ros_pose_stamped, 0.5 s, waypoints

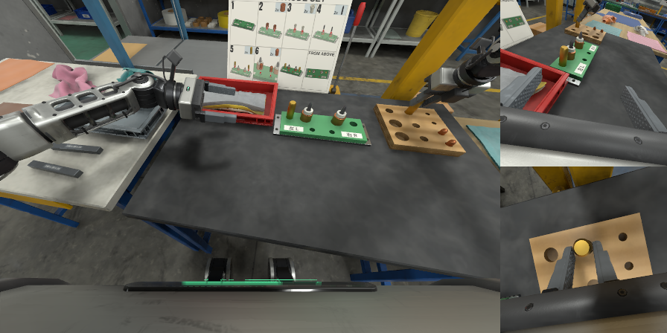R 585 -542 889, 46 -8 -88, -17 -98 0, 26. L 504 51 938, 7 -98 -21, -100 -7 0, 110. Base. Head 0 55. Camera 112 0 1205, 57 0 -82, 0 -100 0
right_pose: {position: {x: 0.5851, y: -0.5421, z: 0.8888}, orientation: {x: 0.967, y: -0.085, z: 0.241, w: 0.021}}
right_gripper: {position: 0.0261}
left_pose: {position: {x: 0.5037, y: 0.0509, z: 0.9377}, orientation: {x: 0.569, y: -0.530, z: 0.461, w: 0.427}}
left_gripper: {position: 0.1100}
base: {forward: 0.0000, left: 0.0000, turn_left: 0.000}
head: {pan: 0.001, tilt: 0.958}

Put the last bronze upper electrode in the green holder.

right_pose: {position: {x: 0.5850, y: -0.5422, z: 0.9003}, orientation: {x: 0.967, y: -0.085, z: 0.240, w: 0.022}}
right_gripper: {position: 0.0141}
left_pose: {position: {x: 0.5037, y: 0.0509, z: 0.9378}, orientation: {x: 0.569, y: -0.530, z: 0.461, w: 0.427}}
